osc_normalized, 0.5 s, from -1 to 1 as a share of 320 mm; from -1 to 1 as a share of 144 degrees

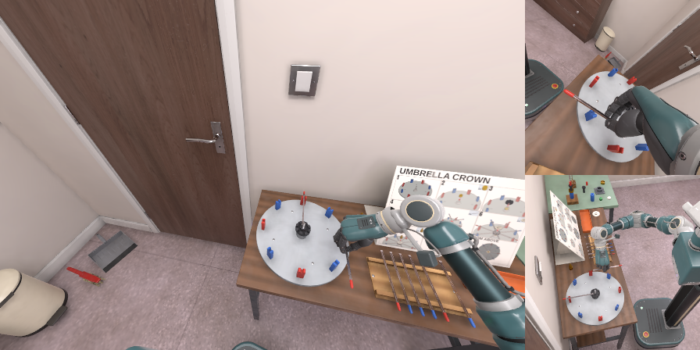R 450 -129 119, 0 0 -100, -15 99 0, 0, tips 15 40 124, 24 55 125, 6 55 126, -10 41 57, -22 41 52. Base. Camera 132 25 638, 70 26 -67, 34 -94 0

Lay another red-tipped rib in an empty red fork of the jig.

[-0.055, 0.359, -0.048, -0.001, 0.001, 0.003, 1.00, 0.000, 0.000, 0.000, 0.000, 0.000, 0.000, 0.000, 0.000, 0.000, 0.000, 0.000, 0.000, -0.001, 0.004, -0.003, 0.000, 0.000, 0.000]
